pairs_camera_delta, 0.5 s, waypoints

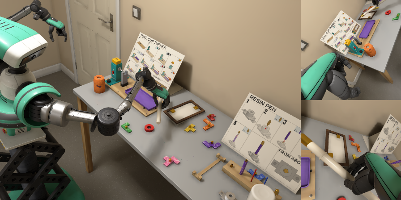R 55 22 1520, -7 78 62, 100 1 10, 15, tips 15 30 124, 21 61 126, 4 59 125, -13 56 122, -27 57 109. L -547 -362 1659, -7 80 60, -99 1 -13, 37, tips 15 -11 124, 15 -82 125, 6 -43 74, -10 -40 66, -21 -39 59. Base. Camera 1068, 6 -79 -61

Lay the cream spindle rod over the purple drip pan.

R: position x=-79 y=-128 z=+91 rotation rx=+2.7 ry=-24.3 rz=-18.8 grip=-15 thumb thumb_x=+0 thumb_y=+30 thumb_z=-12 index index_x=-1 index_y=-18 index_z=-7 middle middle_x=+1 middle_y=-8 middle_z=-4 ring ring_x=+1 ring_y=-5 ring_z=-2 little little_x=+0 little_y=+0 little_z=+0 | L: position x=-1 y=+0 z=+1 grip=+1 thumb thumb_x=+0 thumb_y=+1 thumb_z=+0 index index_x=+0 index_y=+0 index_z=+0 middle middle_x=+0 middle_y=+0 middle_z=-1 ring ring_x=+0 ring_y=+0 ring_z=-1 little little_x=+0 little_y=+0 little_z=+0
